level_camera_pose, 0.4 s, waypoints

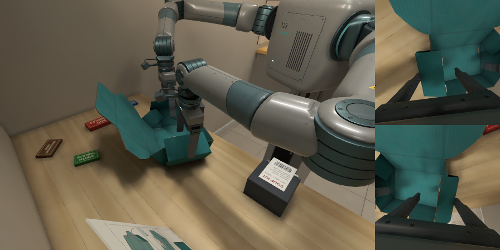R -73 426 731, 5 99 -15, -31 16 94, 112. L 1 425 510, -6 99 16, -32 -17 93, 112. Base. Camera 1405, 1 57 82, 100 -2 0
R482607433505599485469516594112 L500606378494599516468483593112 B500500500

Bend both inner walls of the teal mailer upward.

R479620440506598481469520593128 L503616369493598519468480592128
